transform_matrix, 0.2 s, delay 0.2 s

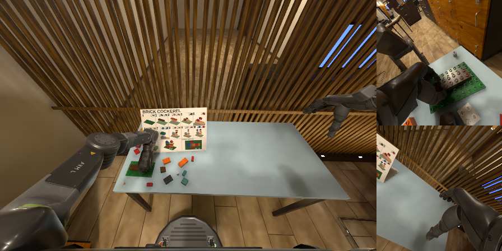R 395 -470 444, 0 0 -100, 100 0 0, 96, tips 15 -12 123, 21 106 124, 4 106 125, -13 107 122, -28 104 102. L 422 272 27, 1 19 -98, 100 -7 0, 14, tips 16 -27 124, 15 -67 125, 7 -45 62, -10 -43 56, -22 -42 51. Base. Head 0 46. Camera 72 -2 759, 70 0 -72, 0 -100 0
right matrix: -0.001 1.000 -0.002 0.395 1.000 0.001 0.000 -0.470 0.000 -0.002 -1.000 0.444; gripper: 0.096; thumb: 0.015 -0.012 0.123; index: 0.021 0.106 0.124; middle: 0.004 0.106 0.125; ring: -0.013 0.107 0.122; little: -0.028 0.104 0.102
left matrix: 0.073 0.997 0.012 0.422 0.978 -0.074 0.193 0.272 0.194 -0.003 -0.981 0.027; gripper: 0.014; thumb: 0.016 -0.027 0.124; index: 0.015 -0.067 0.125; middle: 0.007 -0.045 0.062; ring: -0.010 -0.043 0.056; little: -0.022 -0.042 0.051
base: 0.000 0.000 0.000
head: 0.000 0.801

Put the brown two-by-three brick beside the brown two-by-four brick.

right matrix: -0.001 1.000 -0.003 0.395 1.000 0.001 0.000 -0.470 0.000 -0.003 -1.000 0.444
left matrix: 0.073 0.997 0.016 0.422 0.978 -0.074 0.194 0.272 0.195 0.002 -0.981 0.026; gripper: 0.013; thumb: 0.016 -0.026 0.124; index: 0.016 -0.067 0.125; middle: 0.007 -0.045 0.063; ring: -0.011 -0.043 0.056; little: -0.021 -0.041 0.051
head: -0.001 0.800
